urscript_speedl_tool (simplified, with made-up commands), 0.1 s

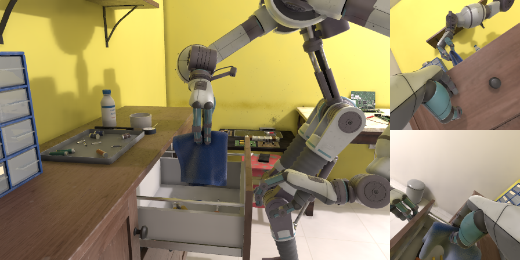R 26 236 798, 1 100 -9, -16 -9 -98, 4, tips 20 39 154, 30 63 155, 6 65 155. L 198 409 721, -70 70 11, 69 71 -12, 35, tips 21 -30 153, 30 -86 155, 6 -86 154. Camera 520, 0 26 97, 100 1 0

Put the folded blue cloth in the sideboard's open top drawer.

right: speedl(in_tool([0.007, 0.033, 0.147, -0.22, 0.00, -0.01]), a=5)
right: rq_move(255)
right: set_thumb([0.000, 0.000, 0.000])
right: set_index([0.000, 0.000, 0.000])
right: set_middle([0.000, 0.000, 0.000])
left: speedl(in_tool([0.000, 0.000, 0.000, 0.00, 0.00, 0.00]), a=5)
left: rq_move(180)
left: set_thumb([0.000, 0.000, 0.000])
left: set_index([0.000, 0.000, 0.000])
left: set_middle([0.000, 0.000, 0.000])
